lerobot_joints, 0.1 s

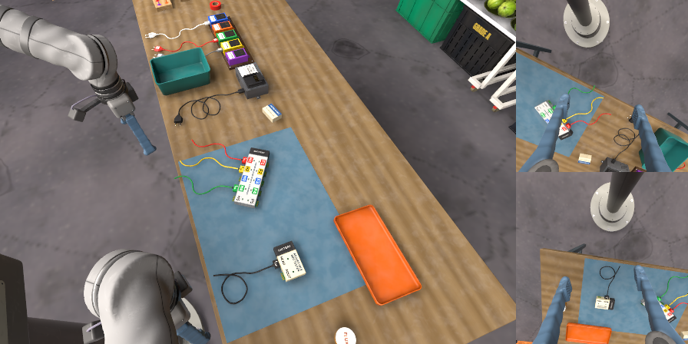R joints 103 38 -86 122 -114 117 -146, 400 -115 255, 0 0 -100, -20 98 0, 124. L joints -24 128 21 116 142 -82 71, 435 362 242, 0 0 -100, -20 98 0, 124. Camera 515 -240 871, 22 46 -86, 89 -46 -2
{"right_j1.pos": 103.2, "right_j2.pos": 37.9, "right_j3.pos": -85.6, "right_j4.pos": 121.6, "right_j5.pos": -113.6, "right_j6.pos": 116.8, "right_j7.pos": -145.9, "right_grip.pos": 100, "left_j1.pos": -23.8, "left_j2.pos": 128.0, "left_j3.pos": 20.7, "left_j4.pos": 116.1, "left_j5.pos": 142.3, "left_j6.pos": -81.7, "left_j7.pos": 70.5, "left_grip.pos": 100}

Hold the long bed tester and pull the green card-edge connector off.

{"right_j1.pos": 103.2, "right_j2.pos": 37.9, "right_j3.pos": -85.6, "right_j4.pos": 121.6, "right_j5.pos": -113.6, "right_j6.pos": 116.8, "right_j7.pos": -145.9, "right_grip.pos": 68, "left_j1.pos": -23.8, "left_j2.pos": 128.0, "left_j3.pos": 20.7, "left_j4.pos": 116.1, "left_j5.pos": 142.3, "left_j6.pos": -81.7, "left_j7.pos": 70.5, "left_grip.pos": 76}
